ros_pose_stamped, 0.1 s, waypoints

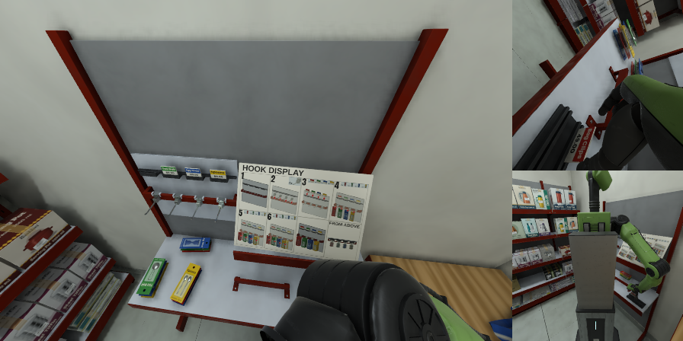R 108 -344 74, 30 -36 -88, 77 63 1, 48, tips 15 3 125, 14 90 125, 6 43 74, -10 40 65. Base. Head -44 38. Camera 112 -61 927, 56 -55 -62, -70 -71 0
pose: {position: {x: 0.1083, y: -0.3444, z: 0.0741}, orientation: {x: 0.415, y: 0.876, z: -0.102, w: 0.222}}
gripper: {position: 0.0483}
thumb: {thumb_x: 0.0147, thumb_y: 0.0034, thumb_z: 0.1247}
index: {index_x: 0.0145, index_y: 0.0901, index_z: 0.1254}
middle: {middle_x: 0.0060, middle_y: 0.0434, middle_z: 0.0741}
ring: {ring_x: -0.0099, ring_y: 0.0399, ring_z: 0.0655}
base: {forward: 0.0000, left: 0.0000, turn_left: 0.000}
head: {pan: -0.775, tilt: 0.664}

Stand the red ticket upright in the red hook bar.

pose: {position: {x: 0.1154, y: -0.3514, z: 0.0591}, orientation: {x: 0.415, y: 0.876, z: -0.101, w: 0.223}}
gripper: {position: 0.0481}
thumb: {thumb_x: 0.0148, thumb_y: 0.0032, thumb_z: 0.1246}
index: {index_x: 0.0145, index_y: 0.0903, index_z: 0.1254}
middle: {middle_x: 0.0060, middle_y: 0.0434, middle_z: 0.0742}
ring: {ring_x: -0.0099, ring_y: 0.0399, ring_z: 0.0650}
head: {pan: -0.774, tilt: 0.665}
